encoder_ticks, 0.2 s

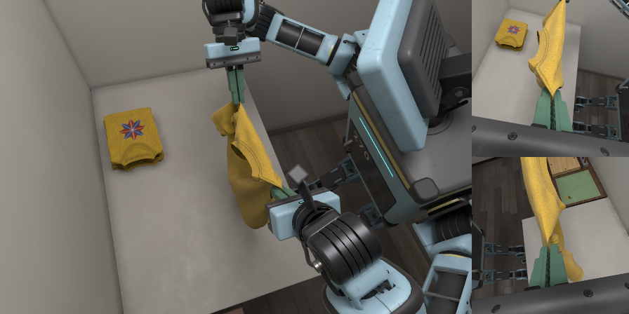R joints 112 42 -45 94 117 -98 -24, 467 -163 489, 1 67 -74, 100 -2 0, 2. L joints 122 36 -59 95 119 -86 -20, 460 74 496, 1 -67 -75, -100 -1 -1, 3. Torso joints 446. Base. Camera 646 233 1053, -21 -40 -89, -95 30 8
3325,2522,1538,3114,3379,930,1776,2,3434,2452,1379,3125,3398,1066,1824,3,446,0,0,2048

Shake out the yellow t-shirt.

3332,2535,1551,3154,3404,929,1817,0,3454,2468,1378,3163,3423,1074,1858,5,447,0,0,2048
